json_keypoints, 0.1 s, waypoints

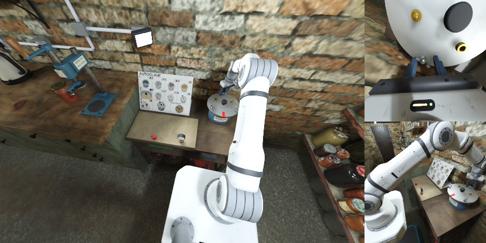R 756 6 159, 8 7 -99, -62 78 1, 41. Camera -5 165 789, 57 12 -82, 21 -98 0
{"arm": {"points": [746.9, -2.3, 278.0, 774.8, -18.0, 158.4, 737.3, 29.5, 158.8]}}

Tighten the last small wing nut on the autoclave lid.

{"arm": {"points": [746.7, -1.6, 278.1, 774.5, -17.6, 158.6, 737.1, 30.0, 158.9]}}
